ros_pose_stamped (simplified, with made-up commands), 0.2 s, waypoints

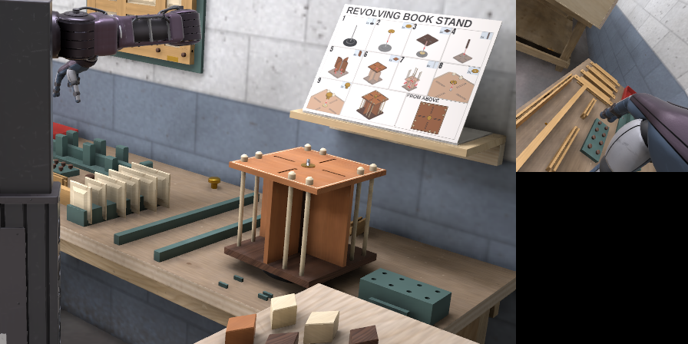R 454 -127 281, -3 6 -100, 78 62 2, 81, tips 13 -11 103, 19 85 105, 6 90 105, -8 34 55, -18 33 50. Base. Camera -1729 -212 696, 94 -20 -27, -19 -98 6
pose: {position: {x: 0.4536, y: -0.1274, z: 0.2811}, orientation: {x: -0.435, y: -0.900, z: -0.021, w: 0.026}}
gripper: {position: 0.0806}
thumb: {thumb_x: 0.0127, thumb_y: -0.0106, thumb_z: 0.1032}
index: {index_x: 0.0194, index_y: 0.0855, index_z: 0.1055}
middle: {middle_x: 0.0056, middle_y: 0.0897, middle_z: 0.1052}
ring: {ring_x: -0.0080, ring_y: 0.0340, ring_z: 0.0553}
little: {little_x: -0.0180, little_y: 0.0329, little_z: 0.0500}
base: {forward: 0.0000, left: 0.0000, turn_left: 0.000}

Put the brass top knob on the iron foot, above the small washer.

pose: {position: {x: 0.4627, y: -0.1737, z: 0.2568}, orientation: {x: -0.513, y: -0.857, z: -0.019, w: 0.026}}
gripper: {position: 0.0774}
thumb: {thumb_x: 0.0127, thumb_y: -0.0031, thumb_z: 0.1042}
index: {index_x: 0.0194, index_y: 0.0800, index_z: 0.1055}
middle: {middle_x: 0.0056, middle_y: 0.0817, middle_z: 0.1052}
ring: {ring_x: -0.0080, ring_y: 0.0342, ring_z: 0.0553}
little: {little_x: -0.0179, little_y: 0.0329, little_z: 0.0500}
base: {forward: 0.0000, left: 0.0001, turn_left: 0.000}
